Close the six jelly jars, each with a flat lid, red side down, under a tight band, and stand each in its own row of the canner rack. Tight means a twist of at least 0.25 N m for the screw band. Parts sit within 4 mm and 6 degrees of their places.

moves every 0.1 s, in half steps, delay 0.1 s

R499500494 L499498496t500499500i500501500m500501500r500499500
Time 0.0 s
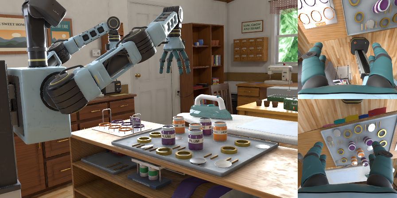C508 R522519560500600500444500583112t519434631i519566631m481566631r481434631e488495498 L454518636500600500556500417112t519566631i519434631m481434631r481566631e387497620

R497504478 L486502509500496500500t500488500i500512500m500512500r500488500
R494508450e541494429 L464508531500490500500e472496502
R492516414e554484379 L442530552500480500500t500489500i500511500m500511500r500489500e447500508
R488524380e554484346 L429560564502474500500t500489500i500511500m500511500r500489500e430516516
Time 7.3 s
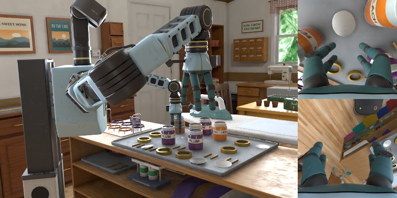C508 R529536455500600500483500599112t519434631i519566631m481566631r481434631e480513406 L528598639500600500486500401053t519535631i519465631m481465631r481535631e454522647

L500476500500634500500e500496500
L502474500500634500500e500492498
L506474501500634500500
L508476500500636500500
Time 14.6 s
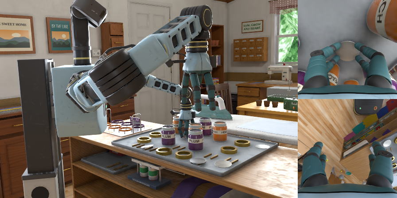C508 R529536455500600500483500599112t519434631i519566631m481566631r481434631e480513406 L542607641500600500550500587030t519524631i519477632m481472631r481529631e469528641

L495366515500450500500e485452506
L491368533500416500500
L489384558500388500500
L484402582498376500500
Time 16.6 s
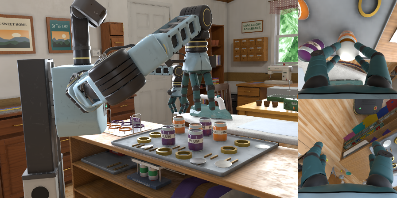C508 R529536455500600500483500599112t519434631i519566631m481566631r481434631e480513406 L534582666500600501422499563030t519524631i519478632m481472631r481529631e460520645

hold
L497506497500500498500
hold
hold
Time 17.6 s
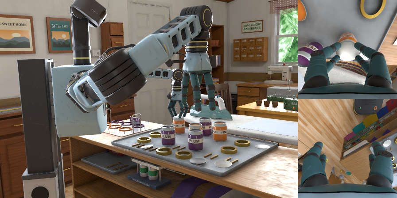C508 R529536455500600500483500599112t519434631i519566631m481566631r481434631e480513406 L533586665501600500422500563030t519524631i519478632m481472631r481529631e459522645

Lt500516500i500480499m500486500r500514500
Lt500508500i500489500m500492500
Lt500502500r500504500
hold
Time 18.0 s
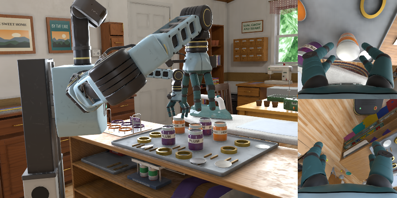C508 R529536455500600500483500599112t519434631i519566631m481566631r481434631e480513406 L534586665500600500422500563066t519542631i519459631m481459631r481541631e459522645

L498490499500492500500r500499500
L495476497500476500500
L477468491500448500500e477486507
L446470480500418500500e441490520
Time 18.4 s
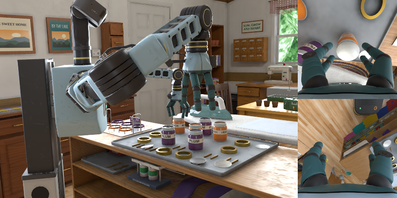C508 R529536455500600500483500599112t519434631i519566631m481566631r481434631e480513406 L533585665500600500420500560067t519542631i519458631m481459631r481542631e459522645

L417480470498392500500e410498527
L397490464498378500500
L392502461498372500500
L392514461498370500500
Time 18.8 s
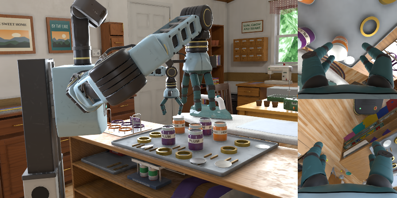C508 R529536455500600500483500599112t519434631i519566631m481566631r481434631e480513406 L523581661501600501401501510067t519542631i519458631m481458631r481542631e447521649

L403534463498368500500
L417558468498368500500
L437574476498378500500
L459576485498394500500
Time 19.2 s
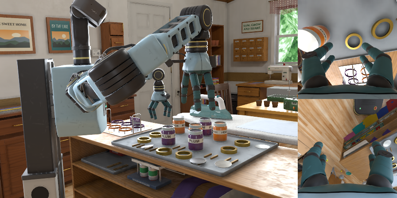C508 R529536455500600500483500599112t519434631i519566631m481566631r481434631e481513406 L507585655501600501420501440067t519542631i519458631m481458631r481542631e430527651

L480560492498422500500
L491536496498454500500
hold
hold
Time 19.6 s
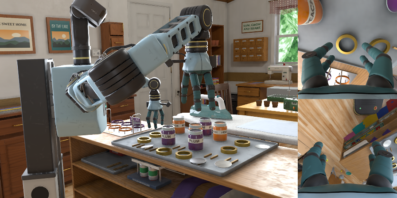C508 R529536455500600500483500599112t519434631i519566631m481566631r481434631e481513406 L502596654500600500459500409067t519542631i519458631m481458631r481542631e426529651

hold
hold
L500518502
L501538504
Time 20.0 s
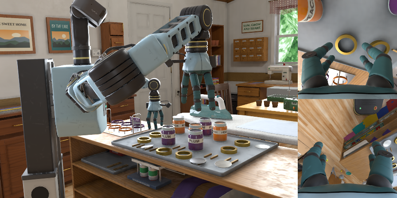C508 R529536455500600500483500599112t519434631i519566631m481566631r481434631e481513406 L502597654500600500462500408067t519542631i519458631m481458631r481542631e426529651

L501554504
L500556502
L500544502
L498528500
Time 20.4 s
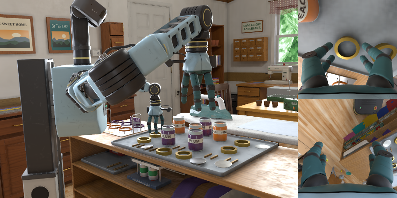C508 R529536455500600500483500599112t519434631i519566631m481566631r481434631e481513406 L502604654500600500461500408067t519542631i519458631m481458631r481542631e428529651

L498514499
L498504499
hold
hold
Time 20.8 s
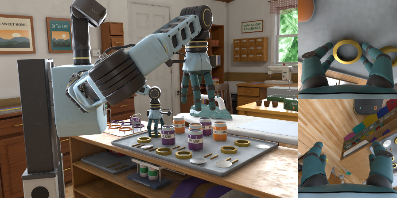C508 R529536455500600500483500599112t519434631i519566631m481566631r481434631e481513406 L502608654500600500461500408067t519542631i519458631m481458631r481542631e429529651

Lt500495500i500505500m500505500r500495500
hold
Lt500495500m500505500r500495500
Lt500495500i500505500m500501500r500499500
Lt500499500i500505500
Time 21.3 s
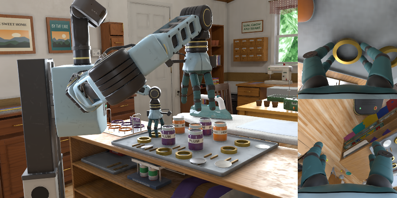C508 R529536455500600500483500599112t519434631i519566631m481566631r481434631e481513406 L502608654500600500461500408058t519537631i519462631m481461631r481539631e429529651

Lt500496500i500507500m500508500r500493500
Lt500485497i500523495m500525495r500475495
Lt500474493i500538488m500540488r500460488
L500494498t500471491i500542484m500544484r500456484
L498476499500496500500i500542484
L498448499500486500500
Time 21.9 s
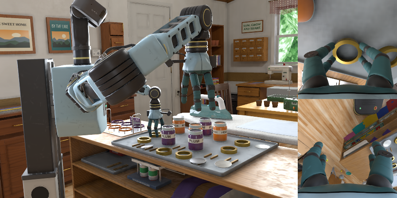C508 R529536455500600500483500599112t519434631i519566631m481566631r481434631e481513406 L502608654500600500461500408053t519534630i519465631m481463631r481536631e429529651

L500412500500450500500
L502384501500412500500
L516368507500384500500
L531366511500370502500
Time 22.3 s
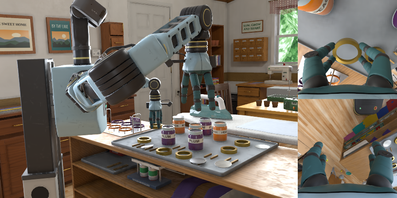C508 R529536455500600500483500599112t519434631i519566631m481566631r481434631e481513406 L503594655501600500491500400053t519534630i519465631m481463631r481536631e426529651

L560380521499366502500
Re500502500 L587400531499366502500e596452496
L610424538500366500500
L619444544502368500500
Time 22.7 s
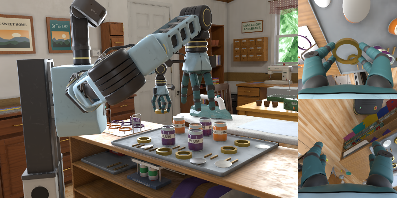C508 R529536455500600500483500599112t519434631i519566631m481566631r481434631e481513406 L513575658500600499562499421053t519534630i519465631m481463631r481536631e435525651

L612466542502380500500
L596482533502402500500
L564492520502436500500
hold
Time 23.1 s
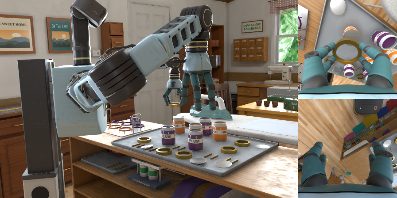C508 R529536455500600500483500599112t519434631i519566631m481566631r481434631e481514406 L531569665499600499597500475053t519534630i519465631m481463631r481536631e455518647

L509498504
hold
hold
L498500500501500498500
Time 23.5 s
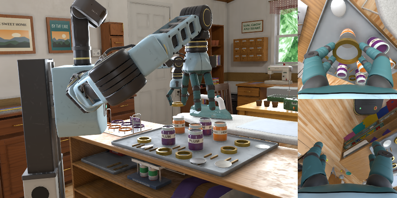C508 R529536455500600500483500599112t519434631i519566631m481566631r481434631e480514406 L534569666500600499599500484053t519534630i519465631m481463631r481536631e460517644

hold
hold
hold
L500528500
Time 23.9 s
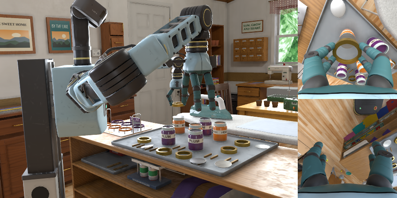C508 R529536455500600500483500599112t519434631i519566631m481566631r481434631e480514406 L534569666501600500599499484053t519534630i519465631m481463631r481536631e460517645

L503560503
L503586505500500502500e511522495
L501590504
L499572502
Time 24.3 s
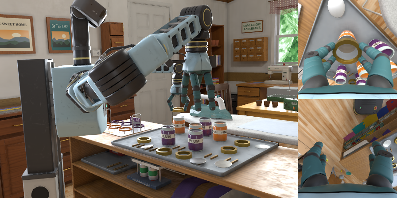C508 R529536455500600500483500599112t519434631i519566631m481566631r481434631e480514406 L535579666500600500599500484053t519534630i519465631m481463631r481536631e461520644

L498548499
L498524499500510498500
L498508499500522498500
L498504500500544498500
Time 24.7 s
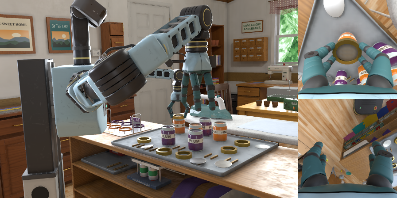C508 R529536455500600500483500599112t519434631i519566631m481566631r481434631e480513406 L534586666500600500598500481053t519534630i519465631m481463631r481536631e462522644

L500504500500568500500
L498504500500596500500
L498504500500620500500e500500498
L498504500500636498500
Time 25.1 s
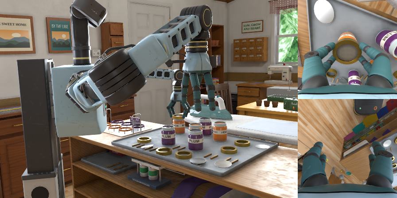C508 R529536455500600500483500599112t519434631i519566631m481566631r481434631e481513406 L535587666499600500583501445053t519534630i519465631m481463631r481536631e462523644

L499504502500644498500
L497506503500646498500
L497506503500644500500e502502500
L497506503500644500500
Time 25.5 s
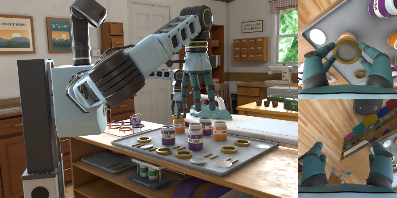C508 R529536455500600500483500599112t519434631i519566631m481566631r481434631e481514406 L535587666500600500518500402053t519534630i519465631m481463631r481536631e462523644

L499506502500644500500
L497506505500646500500
L499506504500646500500t499474493i501542484m501543484r501458485
L499506504500646500500i501542484m501543484r501458485e504504499
